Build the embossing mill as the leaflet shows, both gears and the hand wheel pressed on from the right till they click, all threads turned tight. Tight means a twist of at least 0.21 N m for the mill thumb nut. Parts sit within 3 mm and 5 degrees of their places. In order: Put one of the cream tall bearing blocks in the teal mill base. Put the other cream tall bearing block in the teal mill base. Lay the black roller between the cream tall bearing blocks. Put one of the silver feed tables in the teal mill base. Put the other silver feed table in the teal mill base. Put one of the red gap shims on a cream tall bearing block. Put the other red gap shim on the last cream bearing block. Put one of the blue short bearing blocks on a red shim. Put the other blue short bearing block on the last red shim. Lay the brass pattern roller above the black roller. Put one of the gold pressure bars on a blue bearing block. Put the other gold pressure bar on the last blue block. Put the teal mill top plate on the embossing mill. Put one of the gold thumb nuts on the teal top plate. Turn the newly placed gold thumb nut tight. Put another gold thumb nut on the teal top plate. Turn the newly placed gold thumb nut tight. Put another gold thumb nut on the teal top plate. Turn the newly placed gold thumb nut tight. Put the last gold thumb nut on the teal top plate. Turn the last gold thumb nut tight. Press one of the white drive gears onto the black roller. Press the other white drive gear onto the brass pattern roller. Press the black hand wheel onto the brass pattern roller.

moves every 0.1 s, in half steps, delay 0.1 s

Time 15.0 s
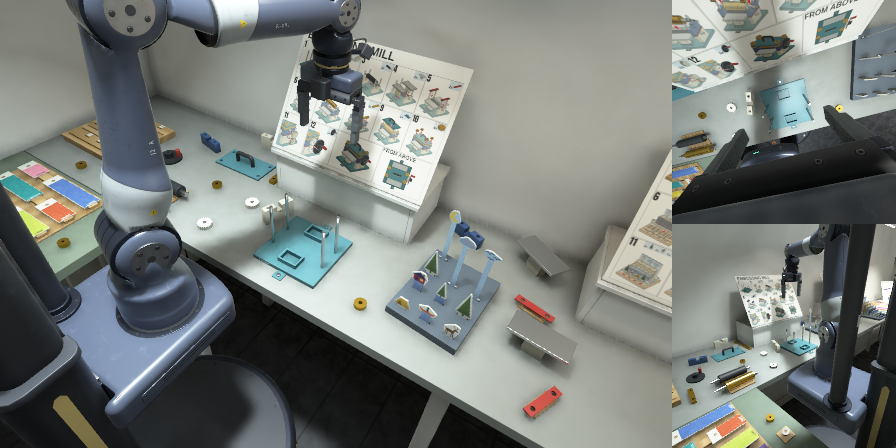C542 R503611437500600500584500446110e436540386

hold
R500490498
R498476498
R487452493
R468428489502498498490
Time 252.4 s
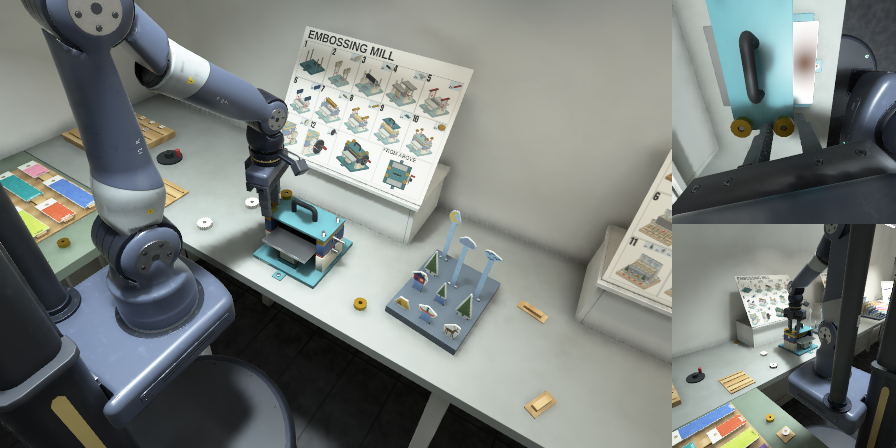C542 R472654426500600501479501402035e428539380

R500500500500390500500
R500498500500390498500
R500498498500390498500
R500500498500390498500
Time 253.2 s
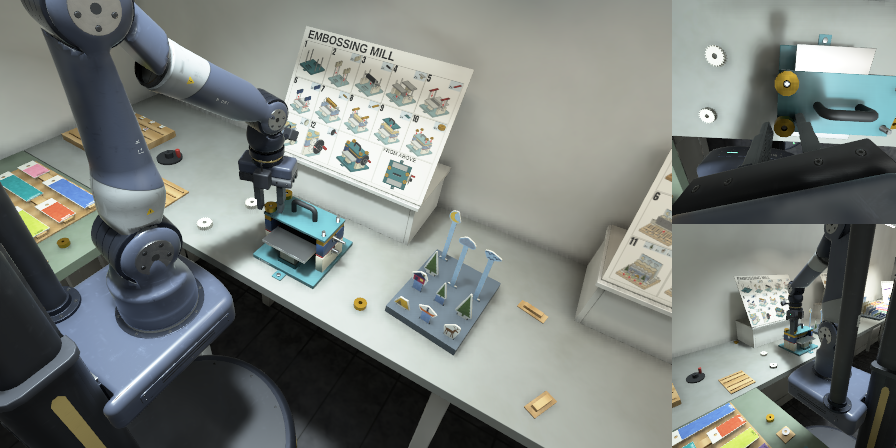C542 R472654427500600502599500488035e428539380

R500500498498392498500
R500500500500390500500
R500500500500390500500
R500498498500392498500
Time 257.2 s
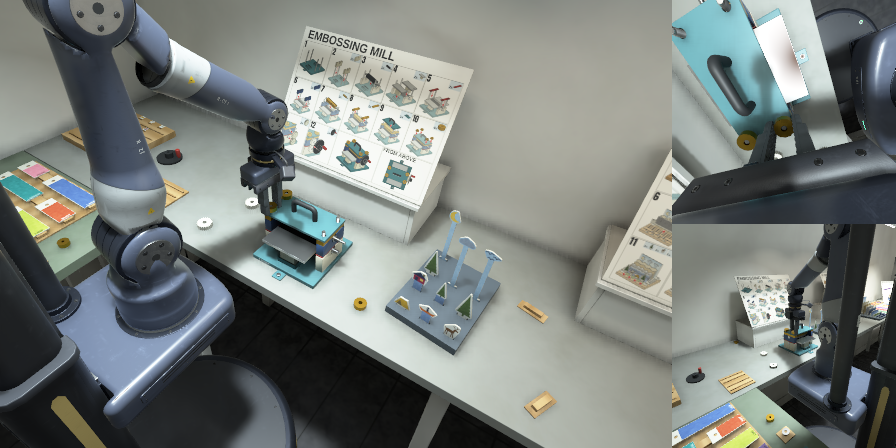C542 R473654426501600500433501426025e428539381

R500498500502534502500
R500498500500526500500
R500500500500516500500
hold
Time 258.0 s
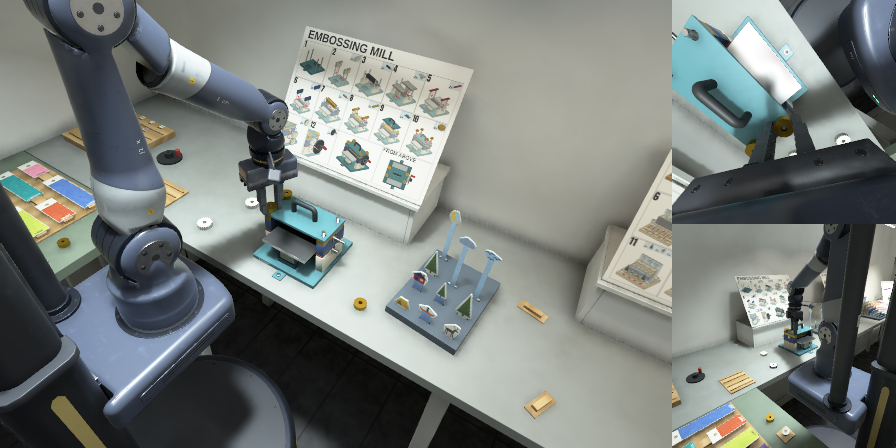C542 R473654426500600500415500447025e428539381

R500500500
hold
hold
R500484498
R500466498
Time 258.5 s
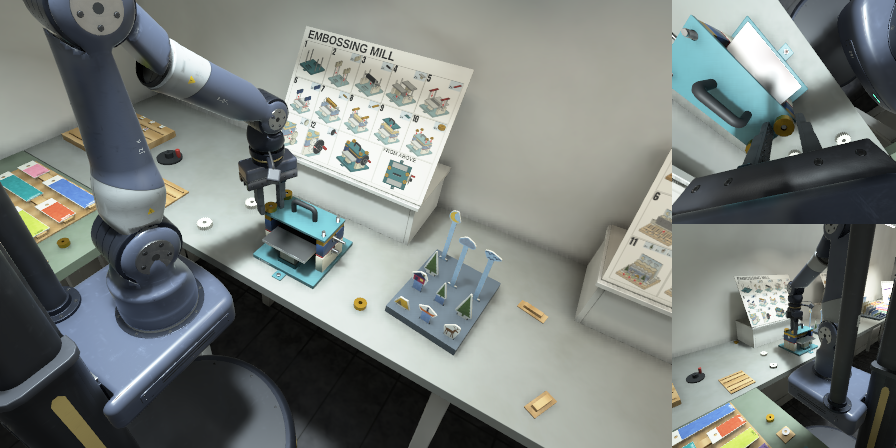C542 R472654427500600501415500447035e428539381

R500446498
R501438494500498500500
R508452471500492500500
R520478445500486500500
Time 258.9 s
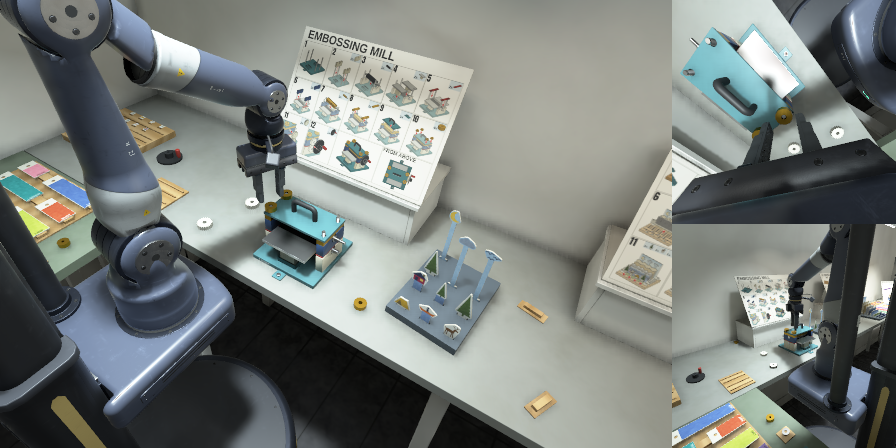C542 R473644426500600501415501447035e422538375

R536506420500474500500
R551526403500462500507
R566540400498456500500
R575550406498452500500
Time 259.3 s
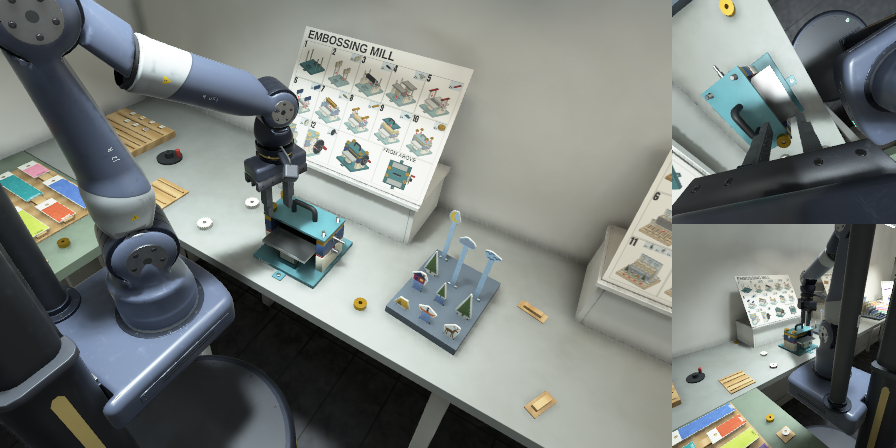C542 R480643410500600502427501432040e419539373

R586556414498446500500
R592558425498446498500
R599562439498448498500
R603564450497452497500
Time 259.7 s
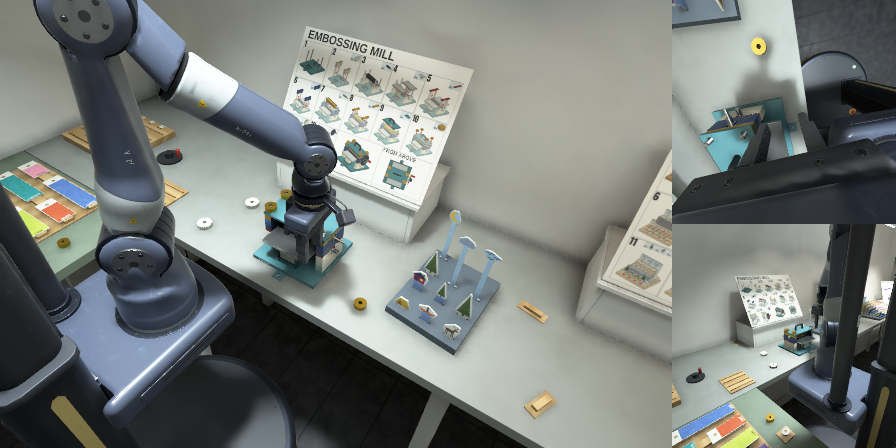C542 R498655391499600501458501409042e436539378

R597564466497460497500
R586560480498468498500
R559550490500480498500
R531536496500490498500
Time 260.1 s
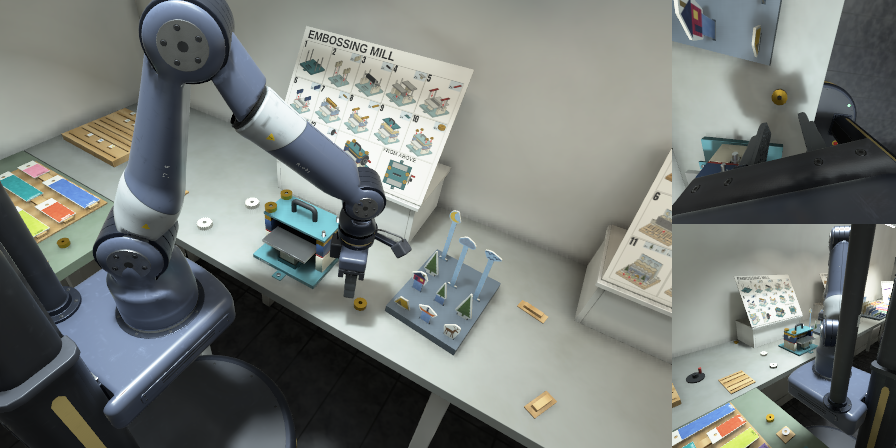C542 R518668383499600500487500401042e461547378

R513518499
R504506501498498500500
R500500500
hold
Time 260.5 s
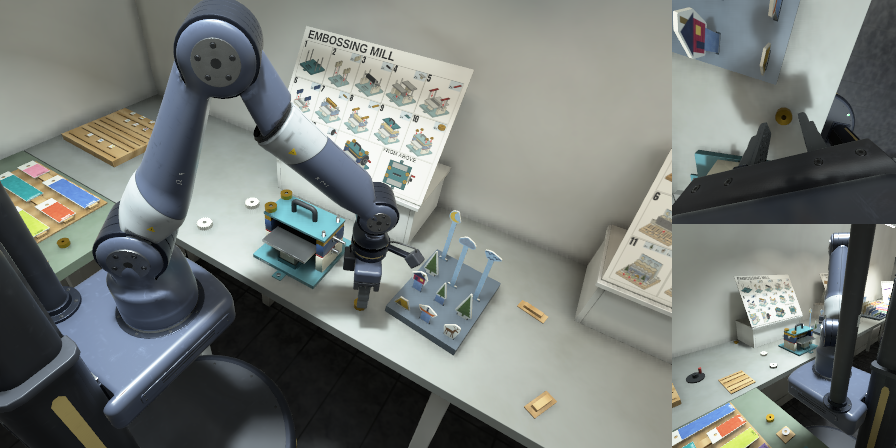C542 R523673383499600500492500400042e467550379

hold
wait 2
R498498502
hold
hold
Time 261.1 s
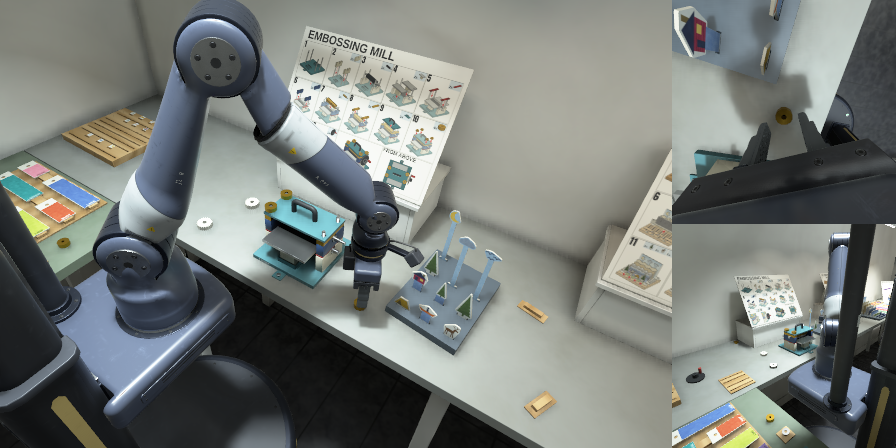C542 R522673383500600500492500400042e467550379

R500500500
hold
R500504500500498500500
R498510500500492498500
R498522500500488498500
R498532500500484500500
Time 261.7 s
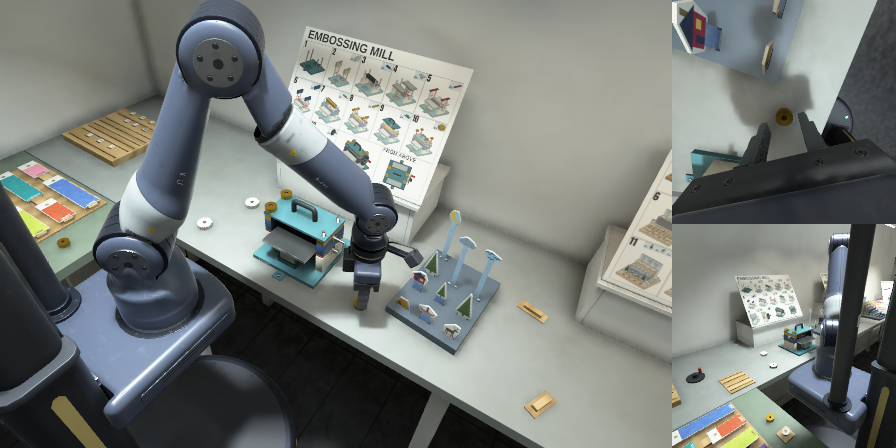C542 R522675383500600500496500400042e468550379

R498534502500486500500
R498526502
R498516500
hold
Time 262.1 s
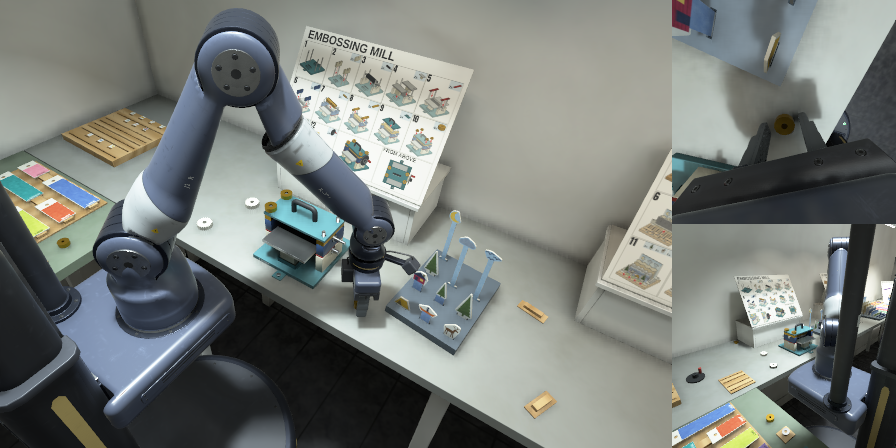C542 R522681383500600500503500400042e472553379

R500500500
R500498500500500500473
hold
hold
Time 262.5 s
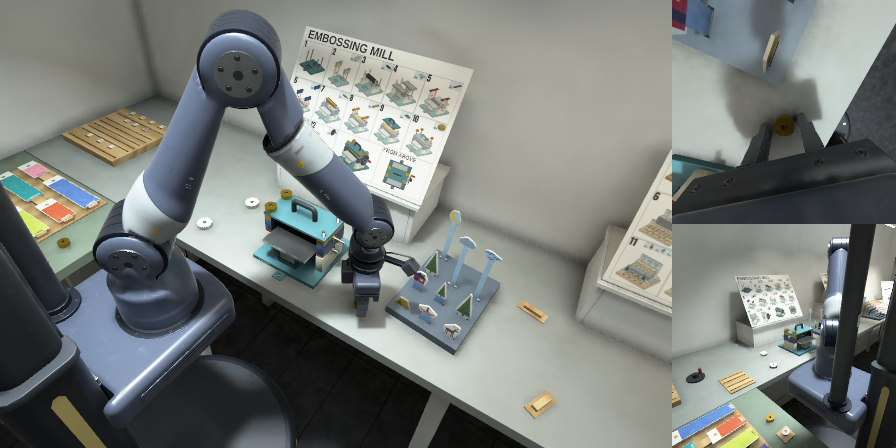C542 R522682383500600500503500400034e473553379

hold
hold
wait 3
R500486500500496500500
R498468502500488500500
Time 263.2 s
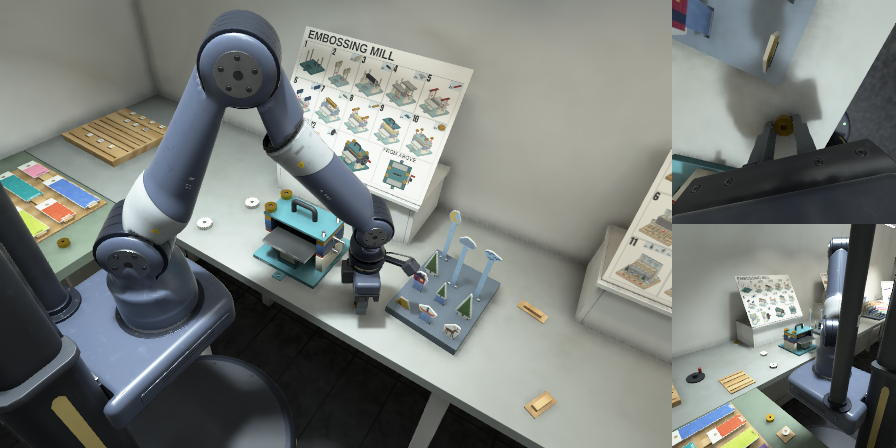C542 R522682383500600500503500400027e473553379

R494448507500470500500
R489436514500450500500
R481434521500432500500
R476438526500424500500
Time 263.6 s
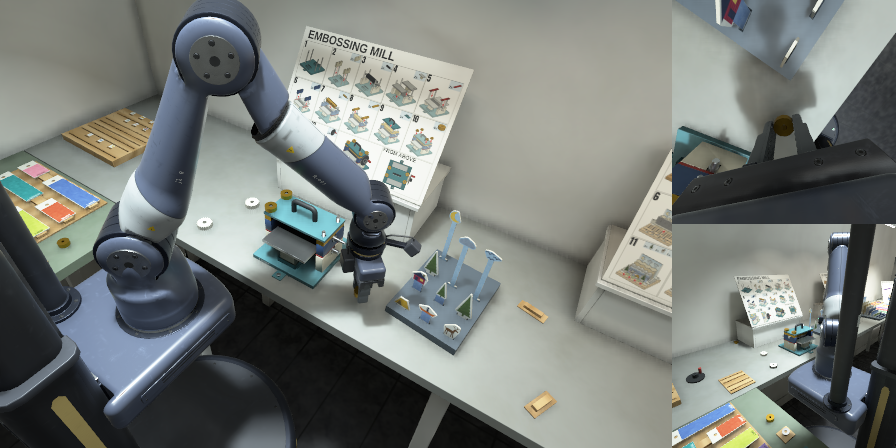C542 R521672385500600500526500403027e465549379

R475444529500422500500
R475450531500422500500
R475454531500422500500
R473458533500422500500
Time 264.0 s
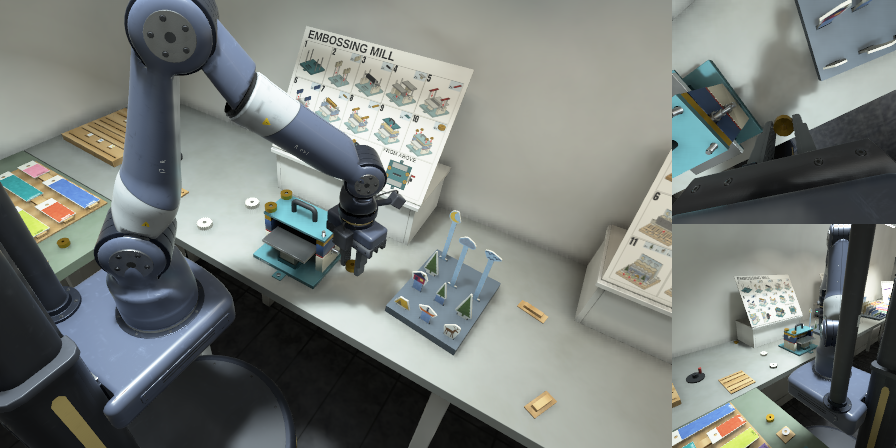C542 R516659391500600500575500434027e453544380

R470460535500420500500
R470460536500420502500
R467460540500422502500
R466462544502426500500
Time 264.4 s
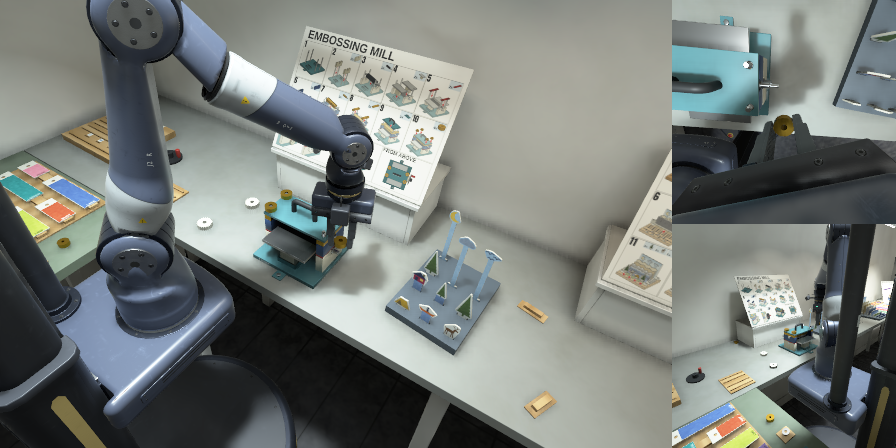C542 R510650398500600500599500489027e443541381

R464474543502436500500
R469490538500450500500
R480508524500464500500
R491520512502478500500
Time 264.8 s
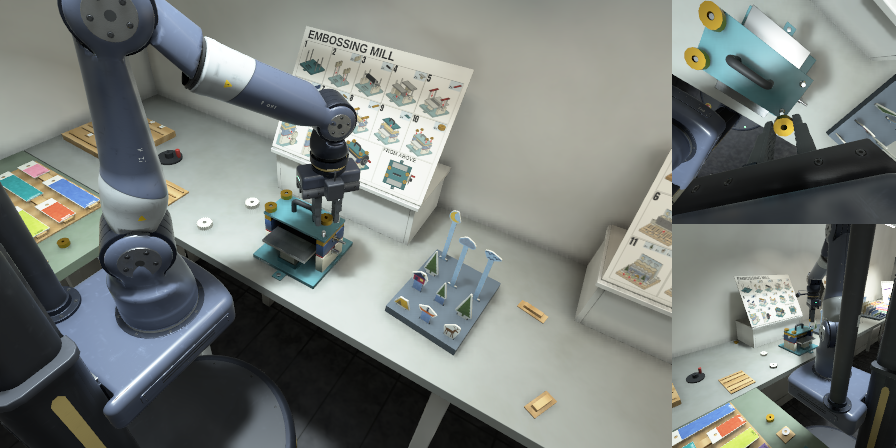C542 R502644408500600500593500537027e436540381

R497516503502490500500
hold
hold
hold
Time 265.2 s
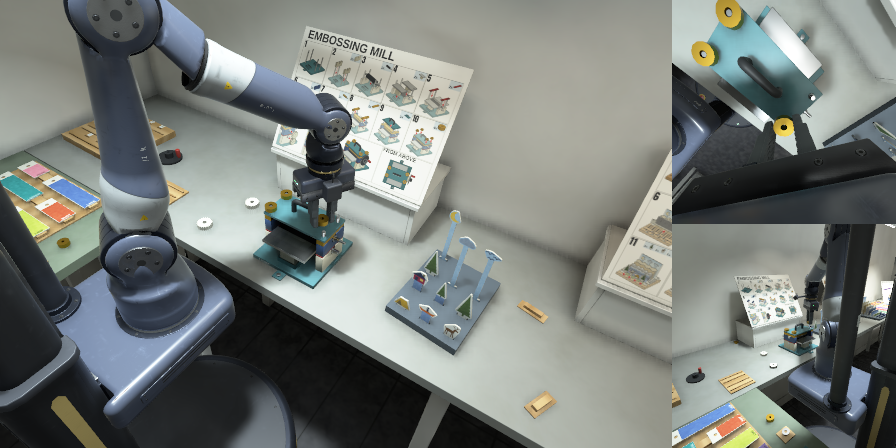C542 R501647409500600500589500546027e437540381

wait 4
R503504495498500500500
R504508491
R504510491
R504508493
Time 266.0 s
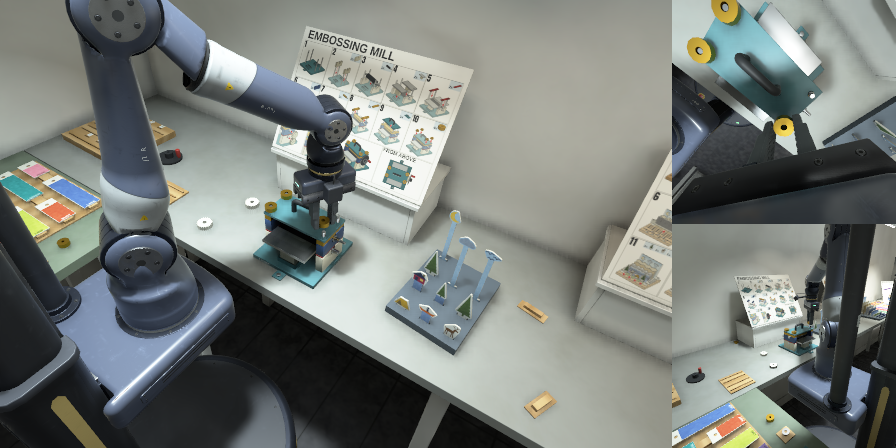C542 R502648408500600500589500546027e438540382

R501510496
R500514498
R500516500
R500516500
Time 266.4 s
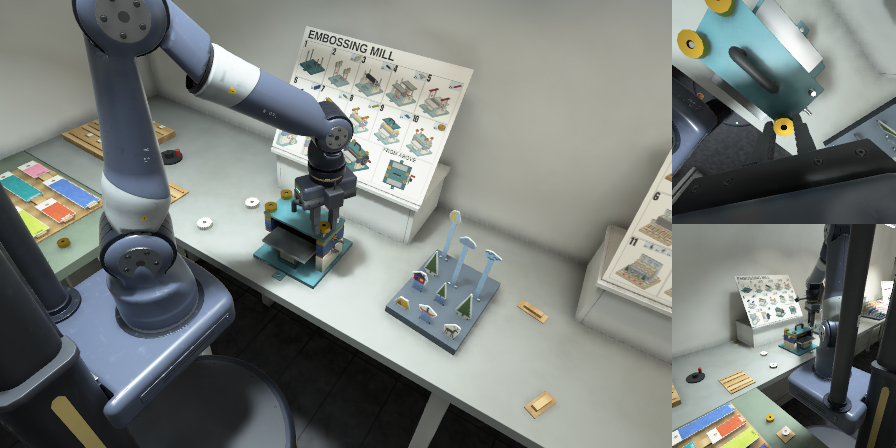C542 R502651407500600500589500546027e440540382

R498510500
hold
hold
R500502500500528500500
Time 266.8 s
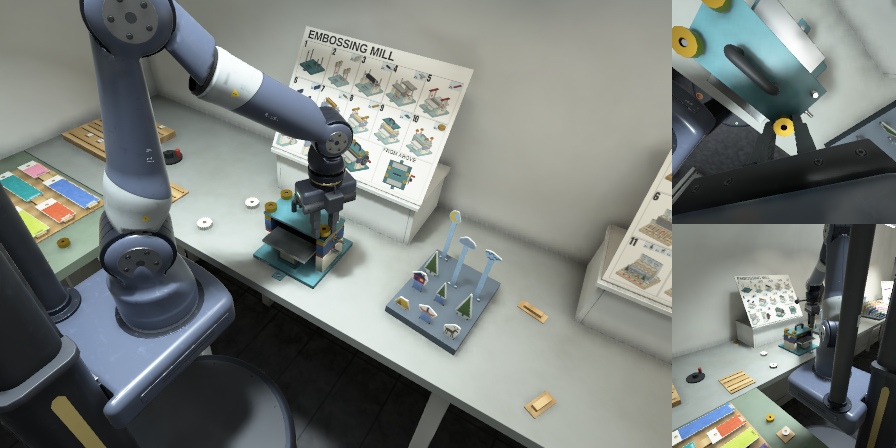C542 R502653407500600499589500546027e441541383

R500500500500560500500
R500500500500588500500
R500500500500608500500
R500500500500616500500
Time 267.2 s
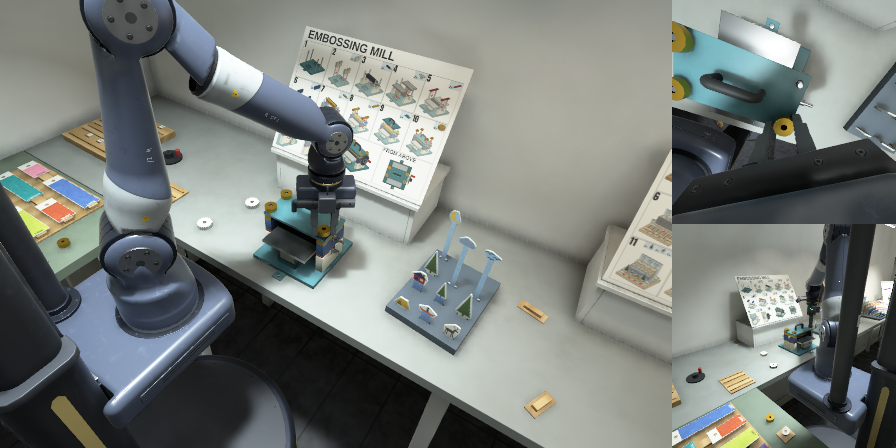C542 R502653407500600499600500497027e441541383

R500500500500616500500
R500500500500618500500
R500500500500616500500
R500500500498616500500
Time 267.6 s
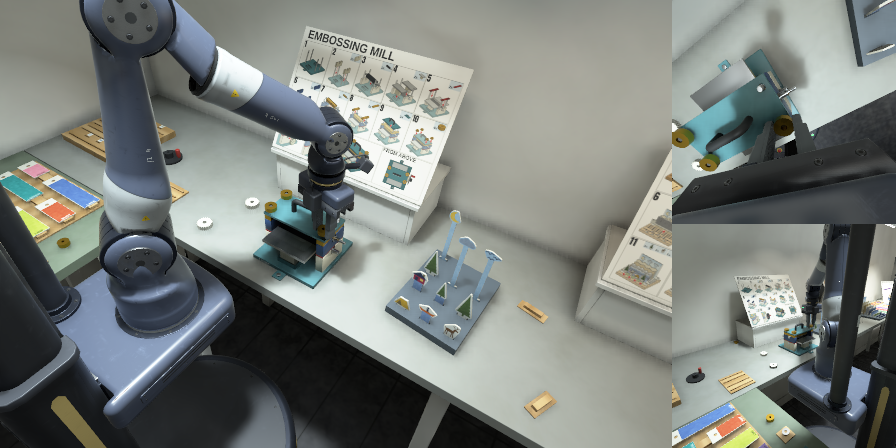C542 R502653407500600500560500420027e441541383

R500500500498618500500
R500500500500618500500
R500500500500616500500
R500500500500618500500
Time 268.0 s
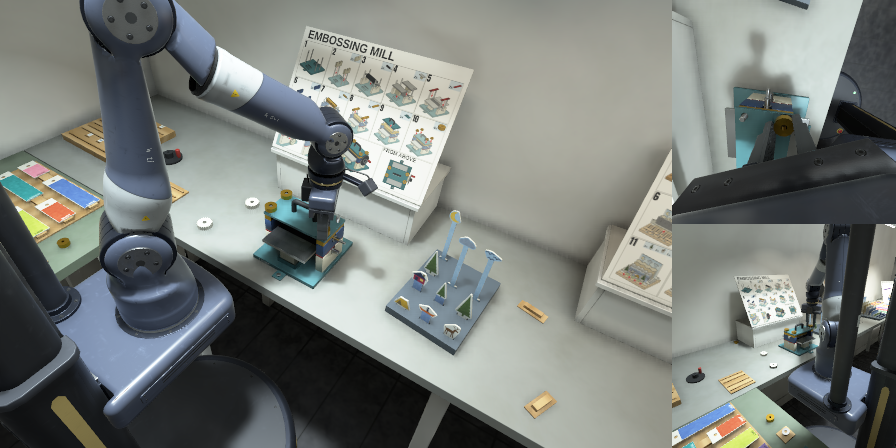C542 R502653407500600500476500403027e441541383

R500500500500618500500
R500500500500618500500
R500500500500618500500
R500500500498618500500
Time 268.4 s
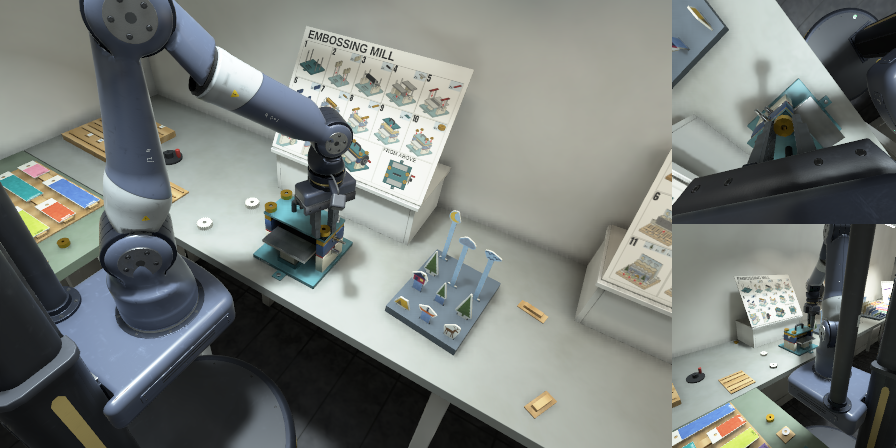C542 R502653407500600500409500458027e441541383

R500500500498618500500
R500500500500618500500
R500500500500614500500
R500500500500594500500
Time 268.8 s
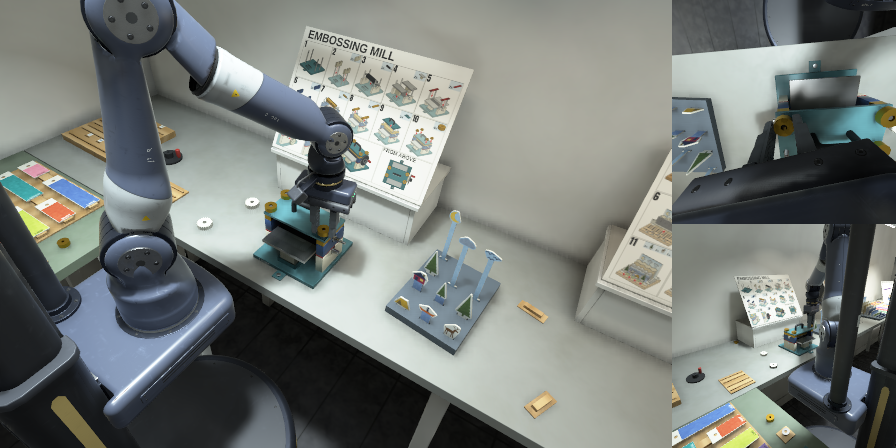C542 R502653407500600499410500545027e441541383

R500500500500570500500
R500500500500540500500
hold
hold
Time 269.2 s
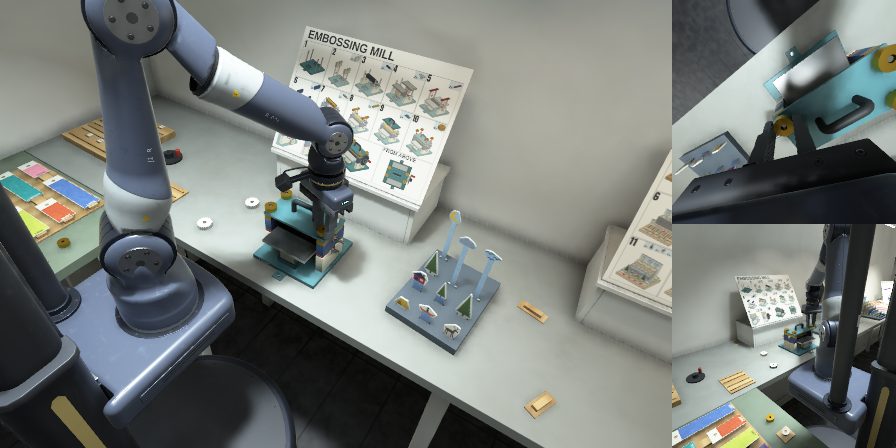C542 R502653407500600500438500578027e441541383

hold
R500500500500500500510
R500500500500498500508
R500500500500496500500
R500500500500490500500
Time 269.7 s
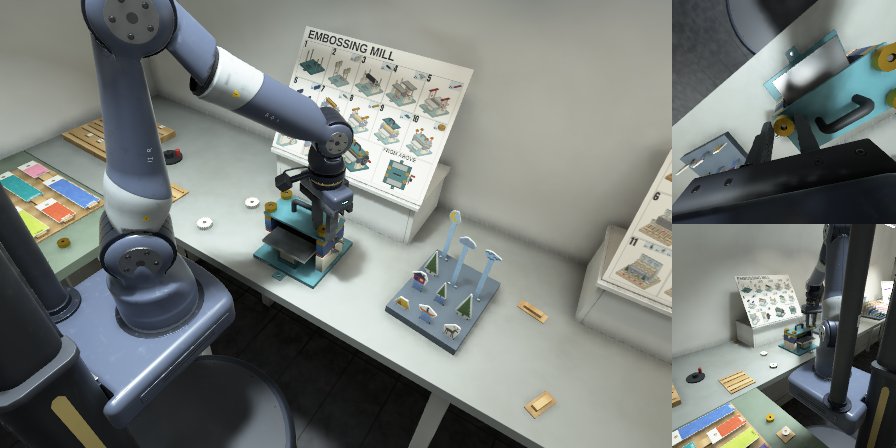C542 R502653407500600499438500578035e441541383

R500500500500470500500
R500500498500444500500
R500498498500416500500
R500498500500396500500
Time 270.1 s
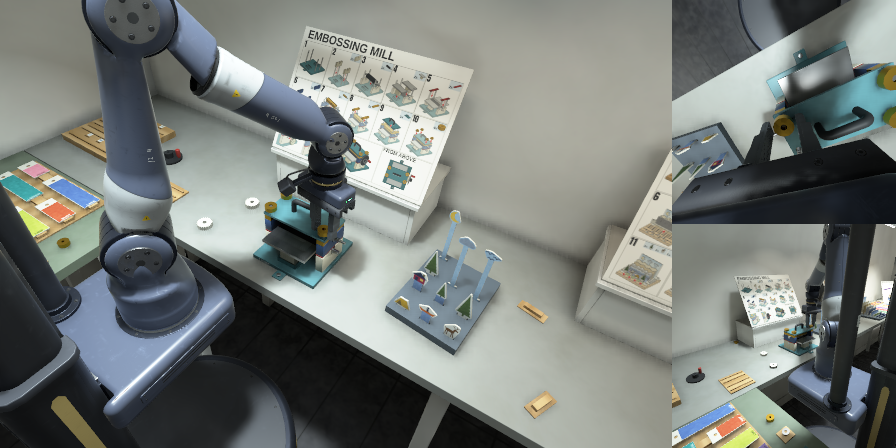C542 R502653407500600499421500561035e441541383

R500500500502388500500
R500500500502386500500
R498500500500386500500
R498500500500386500500
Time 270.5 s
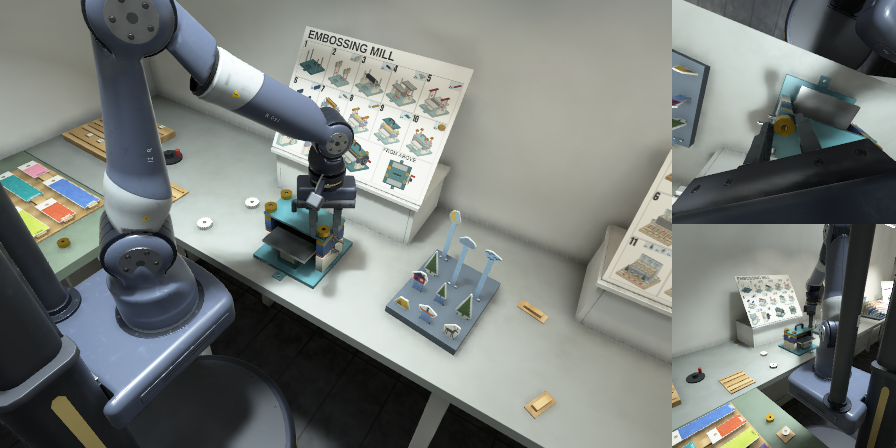C542 R502653407500600500401500483035e441541383

R500500500500384500500
R500500498500386500500
R500500500500386500500
R500498500500386502500
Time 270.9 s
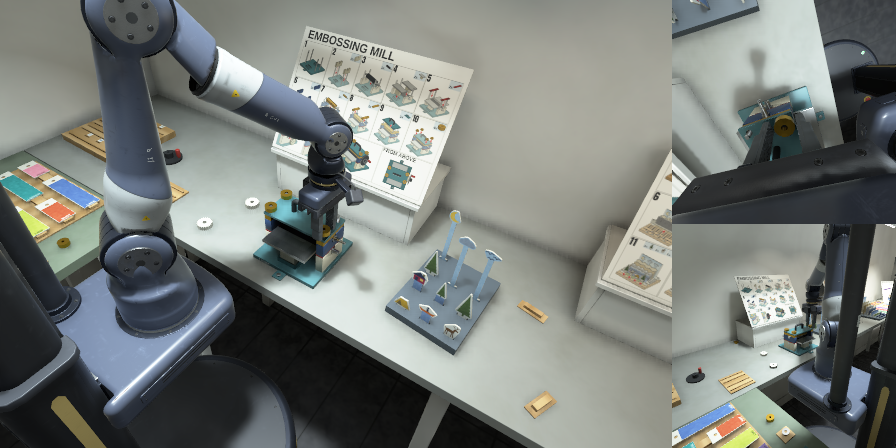C542 R502653407500600499449500414035e441541383

R500498500500386502500
R500500498500386500500
R500500498502384500500
R500500500500386500500
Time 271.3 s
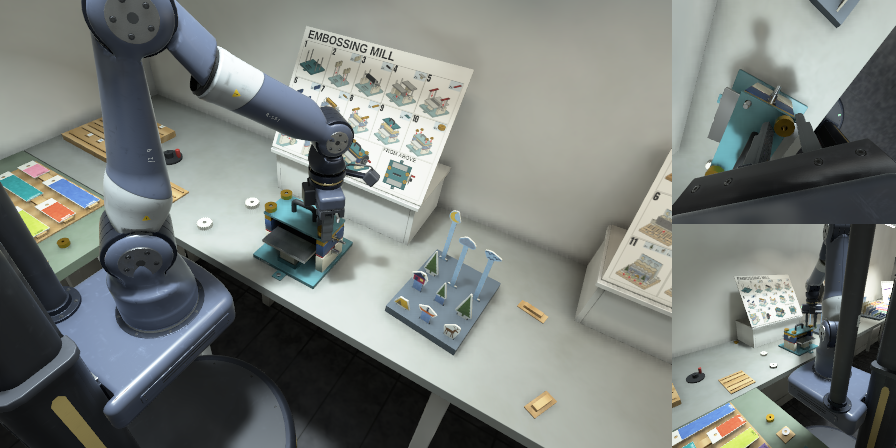C542 R502653407500600499534499406035e441541383

R500500500500384500500
R498500500500386500500
R500500500500386500500
R500500500500386500500
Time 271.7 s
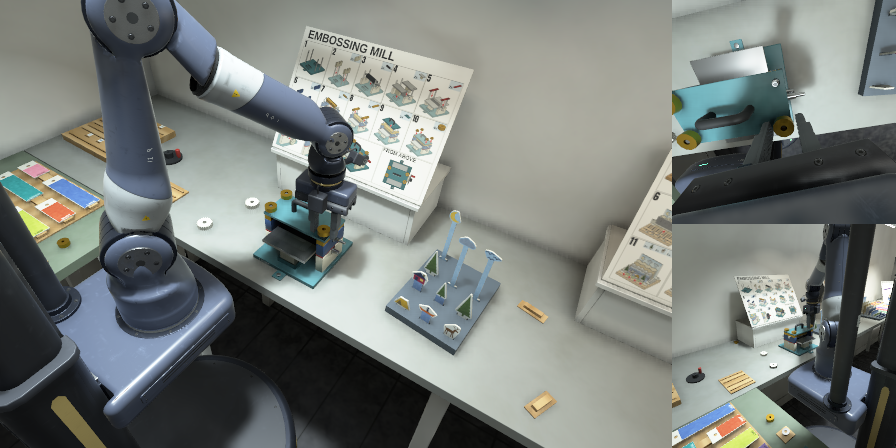C542 R502653407500600499594500466035e441541383

R500498500500384500500
R500498498500386500500
R500500498500386500500
R500500500500384500500
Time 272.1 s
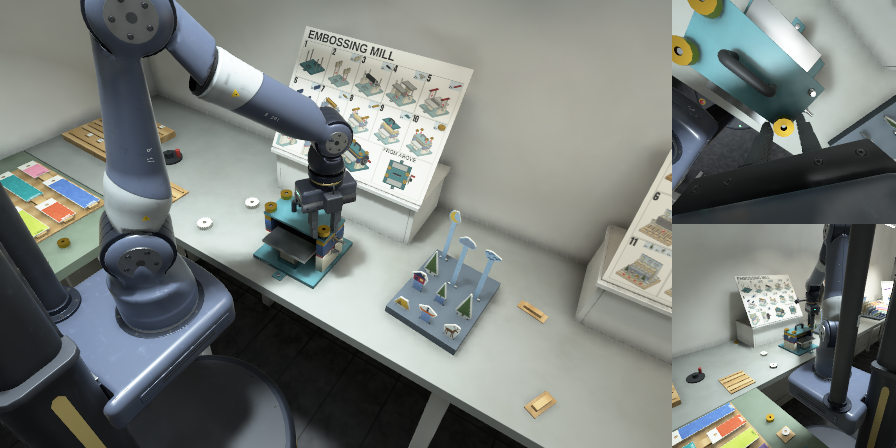C542 R502653407500600499587500549035e441541383

R500500500500384500500
R500500500500388500500
R500500500500408500500
R498500500500432500500
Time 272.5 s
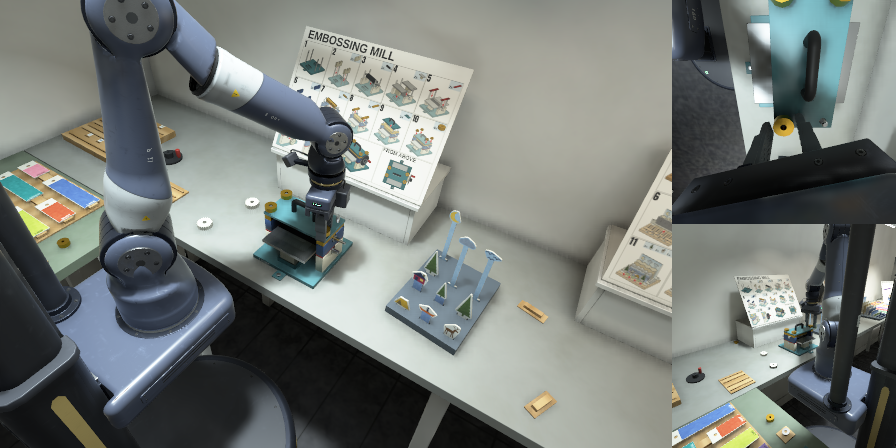C542 R502653407500600499518501598035e441541383

R498500500500462500500
R500498500500488500500
hold
hold
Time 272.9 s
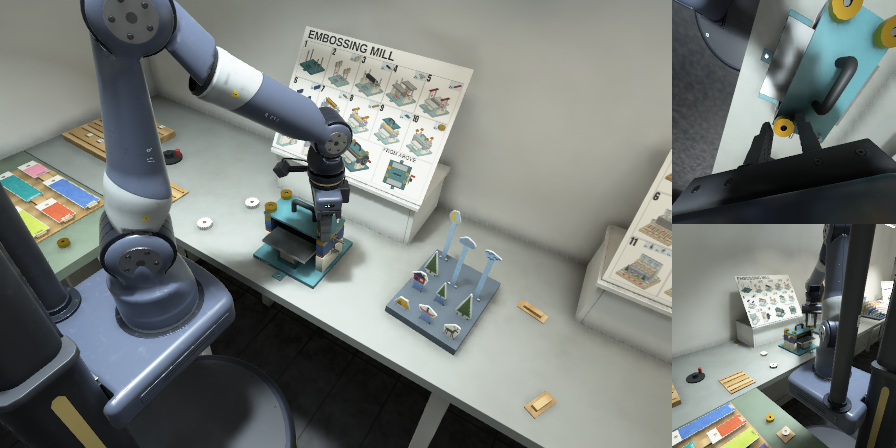C542 R502653407500600499485501599035e441541383

R500500498500500500480
hold
hold
hold
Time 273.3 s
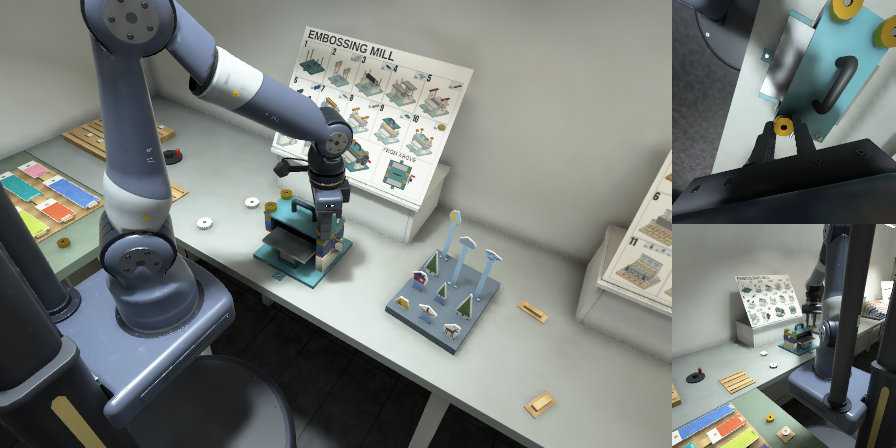C542 R502653407500600499485501599026e441541383

R500500500500506500500
R500500500500528500500
R500500500500554500500
R500500500500582500500
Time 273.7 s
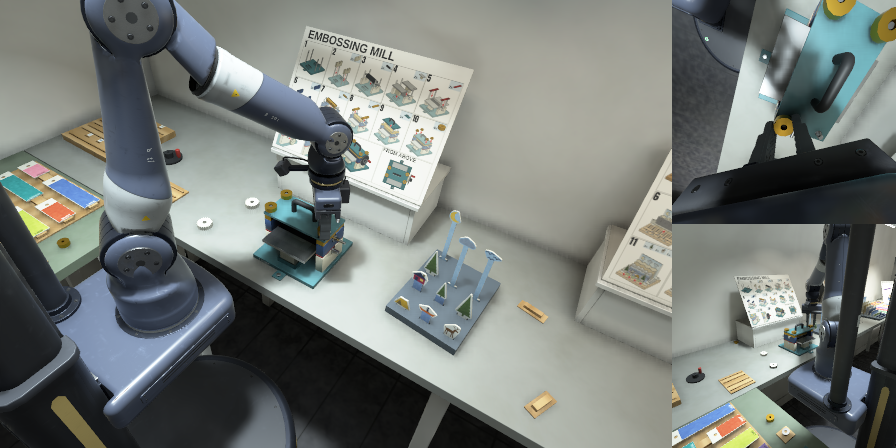C542 R502653407500600499495501600025e441541383

R500500500500606500500
R500500500500614500500
R500500500500616500500
R500500500500614500500
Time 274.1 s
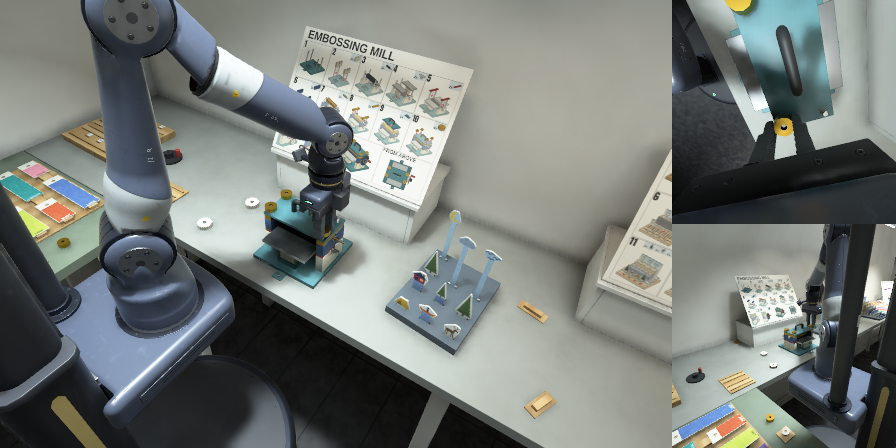C542 R502653407500600499563501577025e441541383

R500500500500614500500
R500500500500616500500
R500500500500616500500
R500500500500616500500
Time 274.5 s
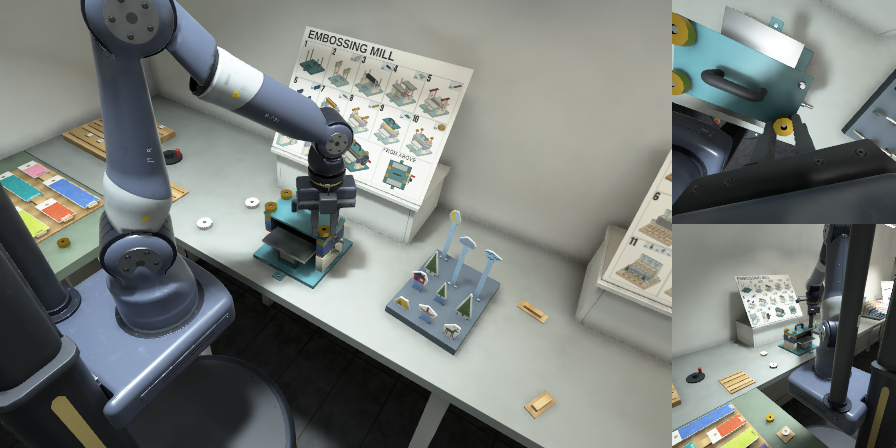C542 R502653407500600500600500502025e441541383

R500500500498614500500
R500500500498616500500
R502500500500616500500
R502500500500616500500
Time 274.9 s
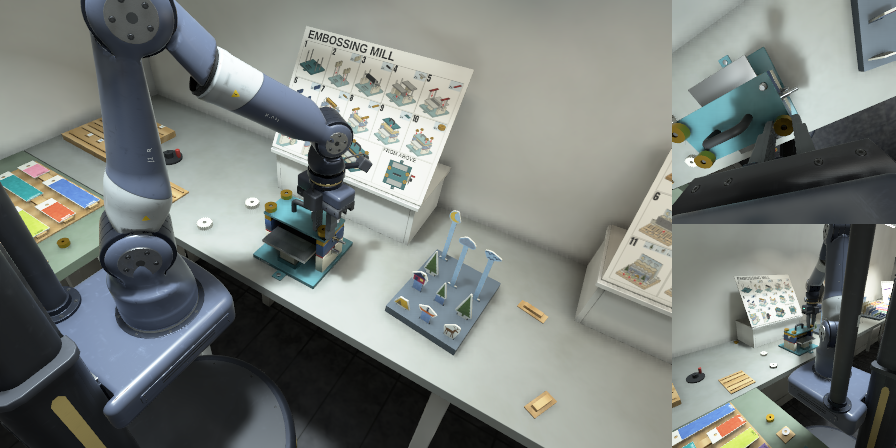C542 R502653407499600499565500424025e441541383

R502500500500616500500
R502500500500614500500
R502500500498616500500
R502500500498616500500
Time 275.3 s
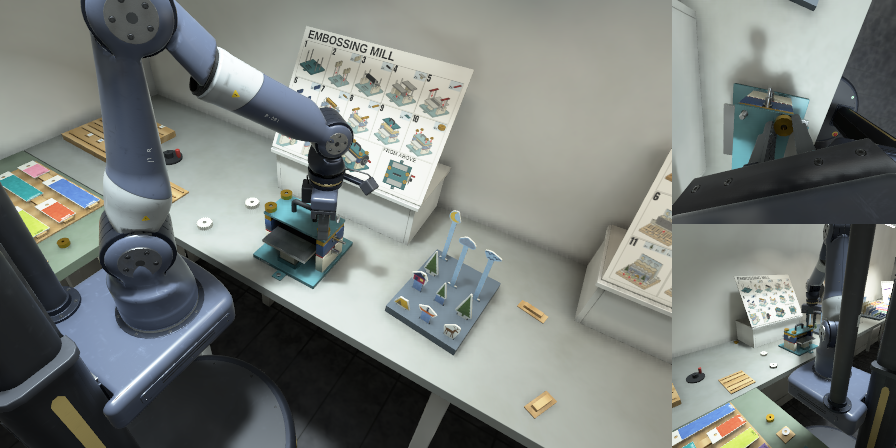C542 R502653407499600500483500401025e441541383

R502500500498616500500
R502500500498614500500
R500500498498614500500
R500500498498616500500
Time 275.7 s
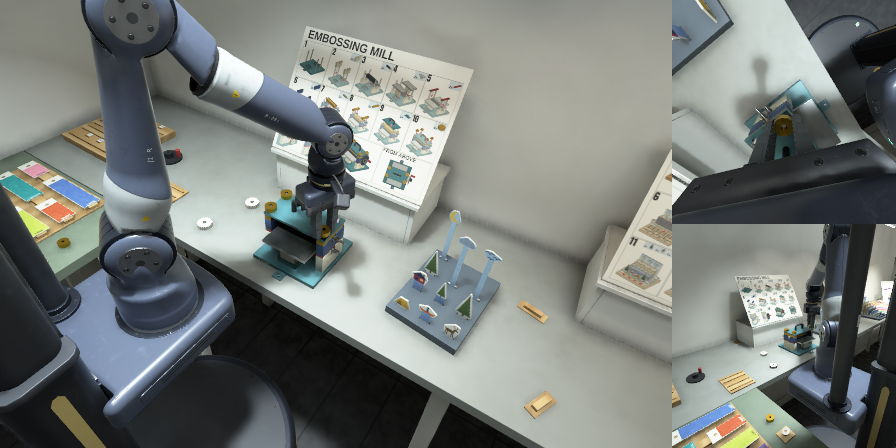C542 R502653407500600500413499450025e441541383

R500500498498618500500
R500500498498616500500
R500500498498612500500
R500500498498594500500
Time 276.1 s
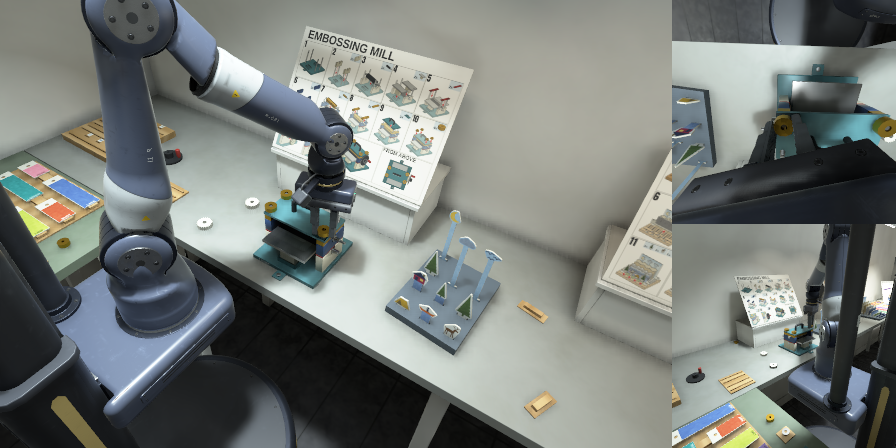C542 R502653407500600500406500535025e441541383

R500500500498568500500
R500500500500538500500
R500500500500512500500
hold
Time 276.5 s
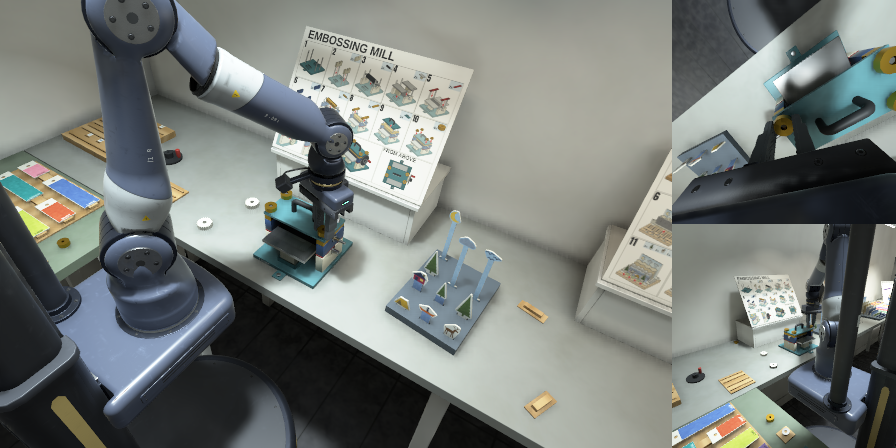C542 R502653407500600500437500578025e441541383

hold
R500500500500500500510
R500500500500498500500
R500500500500496500500
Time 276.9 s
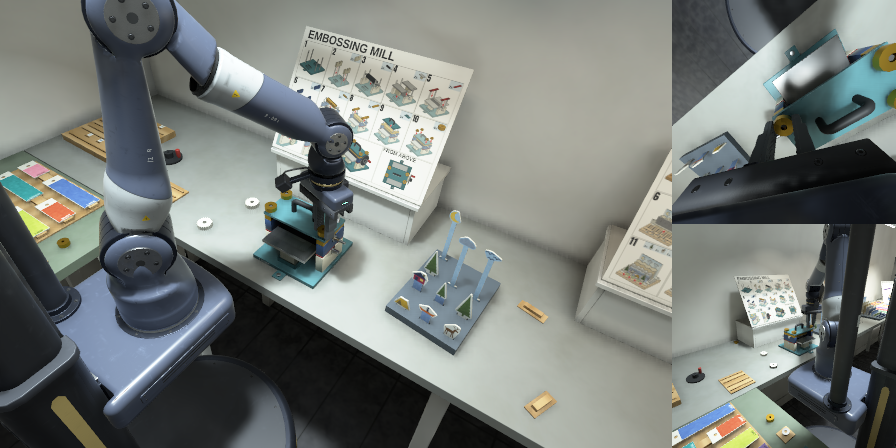C542 R502653407500600500438500578029e441541383

R500500498500490500500
R500500498500470500500
R500500500500446500500
R498498500500422500500
